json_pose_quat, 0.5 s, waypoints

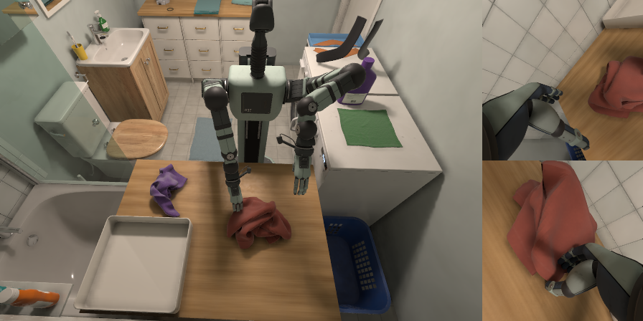R 527 -72 839, 0 -1 -100, 97 25 -1, 36, tips 13 15 105, 17 64 105, 3 63 105, -10 64 102. L 543 147 1087, 0 0 -100, -100 0 0, 81, tips 13 10 103, 18 -89 104, 3 -89 105, -11 -90 102. Base. Camera 983 -41 1821, -58 -2 -81, -4 100 0
{"right": {"position": [0.527, -0.072, 0.839], "rotation": [0.004, 0.613, 0.790, -0.006], "gripper": 0.036, "thumb": [0.013, 0.015, 0.105], "index": [0.017, 0.064, 0.105], "middle": [0.003, 0.063, 0.105], "ring": [-0.010, 0.064, 0.102]}, "left": {"position": [0.543, 0.147, 1.087], "rotation": [0.001, 0.707, -0.707, -0.001], "gripper": 0.081, "thumb": [0.013, 0.010, 0.103], "index": [0.018, -0.089, 0.104], "middle": [0.003, -0.089, 0.105], "ring": [-0.011, -0.090, 0.102]}, "base": [0.000, 0.000, 0.000]}

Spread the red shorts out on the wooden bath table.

{"right": {"position": [0.527, -0.072, 0.838], "rotation": [0.003, 0.613, 0.790, -0.007], "gripper": 0.020, "thumb": [0.013, 0.023, 0.105], "index": [0.017, 0.055, 0.105], "middle": [0.003, 0.054, 0.105], "ring": [-0.010, 0.055, 0.102]}}
